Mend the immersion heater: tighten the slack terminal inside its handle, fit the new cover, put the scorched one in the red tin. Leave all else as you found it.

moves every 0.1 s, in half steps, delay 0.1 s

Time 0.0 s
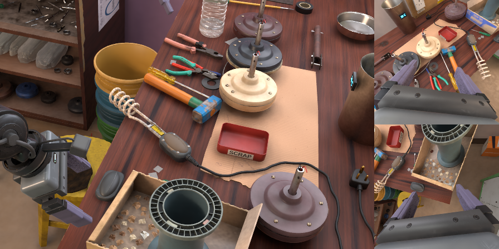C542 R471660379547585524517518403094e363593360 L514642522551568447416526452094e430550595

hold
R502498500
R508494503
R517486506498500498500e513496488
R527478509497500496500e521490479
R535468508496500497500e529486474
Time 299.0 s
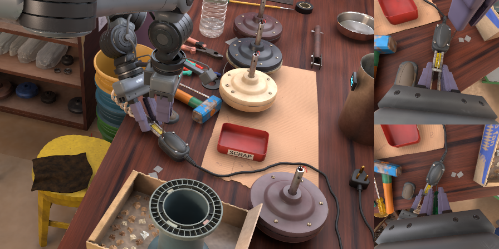C542 R503672446500600500459500409013e465575390 L497694460542577452425500434025e476603563

R500508502500608500500e501504504
R500508502502608500500e502506498
R500508500502608500500e499504496
R500508500502608500500e501506496
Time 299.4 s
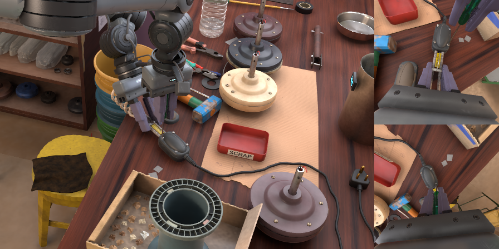C542 R503672446500600499409500458013e465575390 L497694460542577452425500434025e476603563

R500508502500608498500e500508500
R500508500500608498500e500502500
R502508500502608500500e501506496
R502508500502608500500e501506496
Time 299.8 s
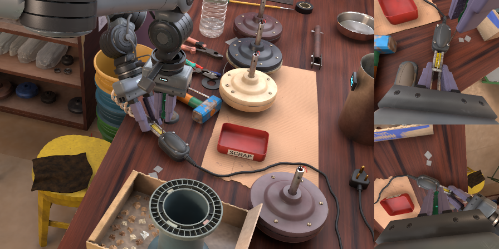C542 R503672447500600500411500546013e465576390 L497694460542577452425500434025e476603563

R502508500500610498500e502506500
R500508498500602498500e500502500 Le502498498
R500508498500562498500e500504498
R500508498500522500500e500504500
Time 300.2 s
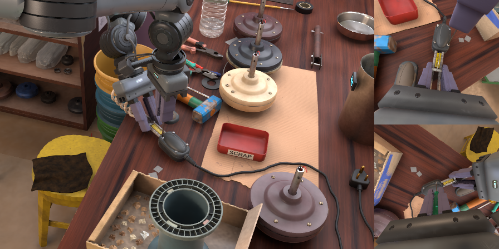C542 R503672447500600500462500592013e465575390 L497694460542577452425500434025e476603563

hold
hold
R500500498
R500494498500494498500
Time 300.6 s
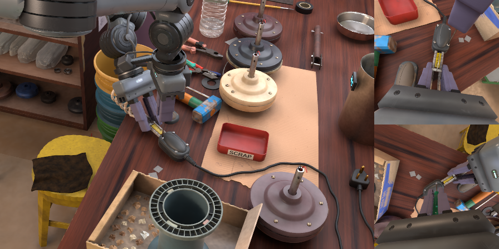C542 R503672447500600500470500596013e465575390 L497694460542577452425500434025e476603563

R500494500500456500500
R502496500500416500500
R502498500500398500500e499470510
R498500500500394500500
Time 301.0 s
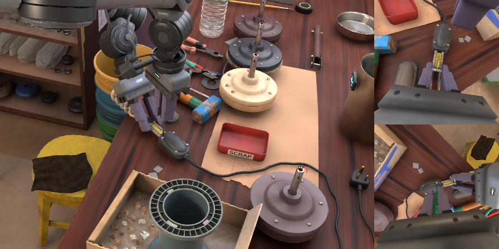C542 R503672446500600500426500567013e465571391 L497694460542577452425500434025e476603563

R498500502500394500500e498466514
R500500502500394500500
R500500500500394500500e496466519
R500500498500396500500
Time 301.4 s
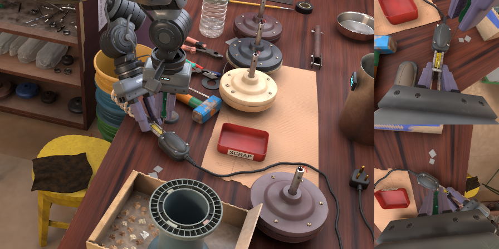C542 R503672447500600500400500491013e465564395 L497694460542577452425500434025e476603563

R500500498500396500500e497482508
R500500500500394500500e498494502
R500500500500394500500e499494504
R500500500500394500500e500498500
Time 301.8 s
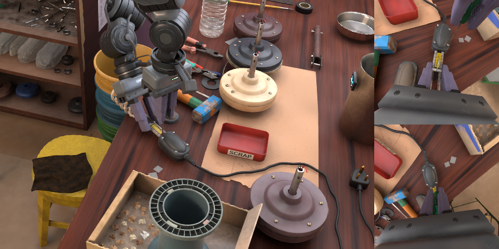C542 R503672446500600500438500422013e464561397 L497694460542577452425500434025e476603563

R500500500500394500500e501506496
R500500498500394500500e500502500
R500500498500394500500e500500498
R500500500500394500500e500498500
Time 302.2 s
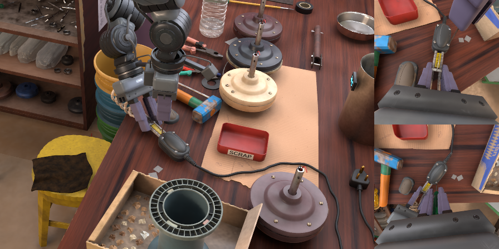C542 R503672446500600500515500401013e464561396 L497694460542577452425500434025e476603563

R502500500500394500500e500500500
R502500500500394500500e500502498
R500500500500394500500e500500500
R500500500500394500500e500498498
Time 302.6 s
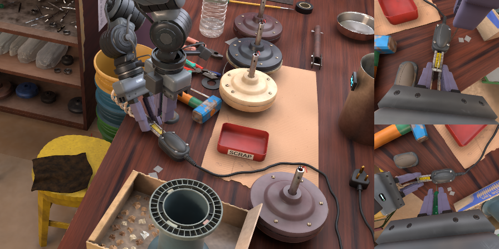C542 R503672446500600500582500443013e464561397 L497694460542577452425500434025e476603563

R500500500500394500500e500498500
R500500500500394500500e498492502
R500500500500394500500e499494504
R502500500500402500500e500502498
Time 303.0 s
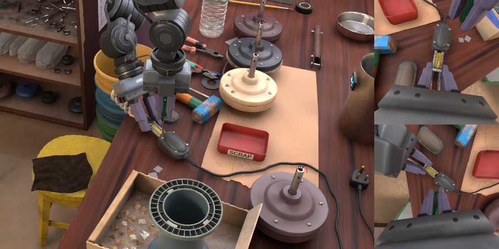C542 R503672446500600500598500521013e464560397 L497694460542577452425500434025e476603563

R500506500500440500500
R500512500500488500500e504516497
R500510500500542500500
R500508500500586500500
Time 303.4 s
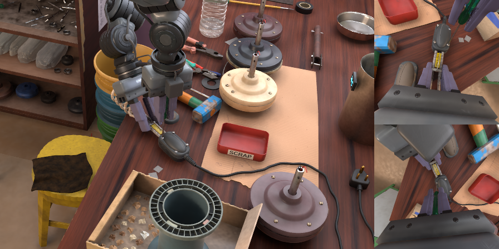C542 R503672446500600500594500533013e465563396 L497694460542577452425500434025e476603563

R498508498500604500500
R498508498502608500500
R498508500502610500500
R498508500500608500500e502528488
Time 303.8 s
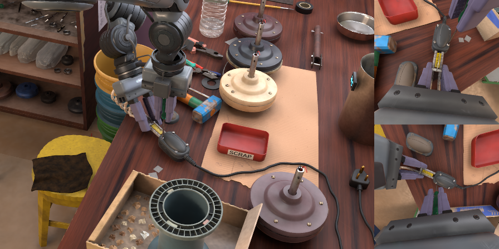C542 R503672446500600500590500456013e465570392 L497694460542577452425500434025e476603563

R498508500500608500500e501526492
R498508500502610500500e500528488
R498508500502610500500e501528490 Le500502500
R498508500500610500500e501520496
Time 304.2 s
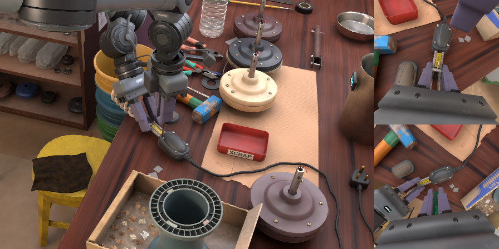C542 R503673446500600500529500404013e465575390 L497694460542577452425500434025e476603563

R498508500500608500500e502510498
R500508500502608500500e501506496
R500508500502610500500e500502500 Le502498498
R500508500500610500500e502502502
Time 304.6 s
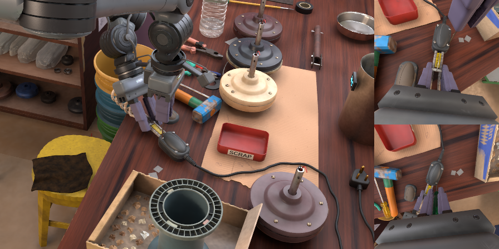C542 R503673446500600500450500414013e465575390 L497694460542577452425500434025e476603563

R500508500500608500500e502504500
R500508500500608500500e502504500
R500508500500610500500e502510498
R500508500500610498500e502504498
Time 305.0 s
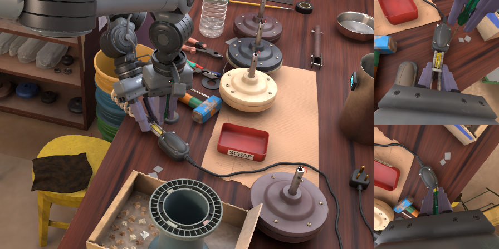C542 R503673447499600500403500477013e465576390 L497694460542577452425500434025e476603563

R500508500500608498500e502502500
R500508500500608500500e502506500
R500508500500610500500e500504502
R500508498500610500500e502510498
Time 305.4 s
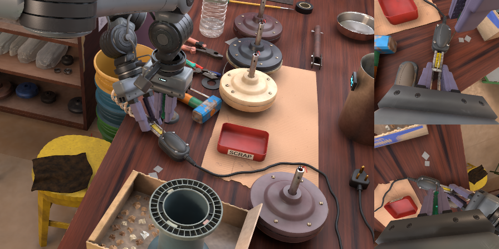C542 R503673447500600500417500555013e465576390 L497694460542577452425500434025e476603563

R500508498500608500500e500502500
R500508498500602500500e500510498
R500508498500564500500e500510498
R500508498500524500500e500510498
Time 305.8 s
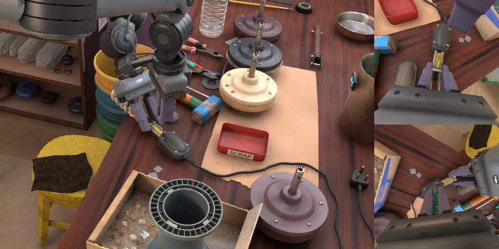C542 R504673447500600500469500595013e465576390 L497694460542577452425500434025e476603563

Re502506500
hold
R498506498
R498500498
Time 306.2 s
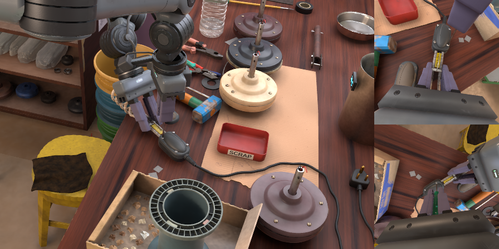C542 R504673447500600500471500596013e465577390 L497694460542577452425500434025e476603563

R498494498500494500500
R500494500500456500500
R502496500500416500500
R500500500500398500500e500466512
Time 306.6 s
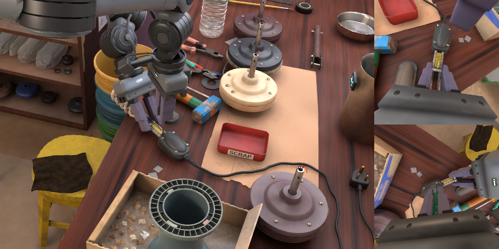C542 R503672446500600500441500581013e465574390 L497694460542577452425500434025e476603563

R500500500500394500500
R500500500500394500500
R500500500500394500500
R498500500500394500500e496464519
